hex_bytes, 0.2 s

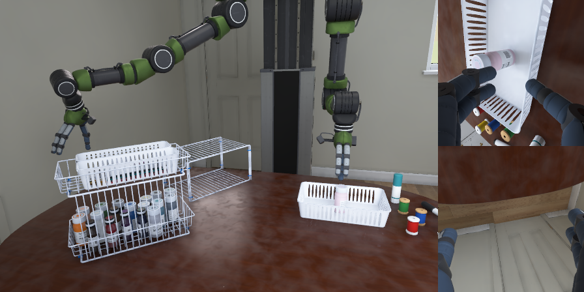R -538 297 1074, -21 97 -14, -31 -20 -93, 126, tips 0 -75 146, 12 74 147, -12 74 147. L 382 388 950, -21 79 -58, 26 62 74, 35, tips 0 26 145, 12 -26 147, -12 -26 147. Camera 1234, -1 28 96, 100 4 0

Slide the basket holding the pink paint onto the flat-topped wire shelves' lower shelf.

8008008008008008000008008008008008008008008008007F98C88F07F87FF80DC468007D380280083F7F280083E7F2
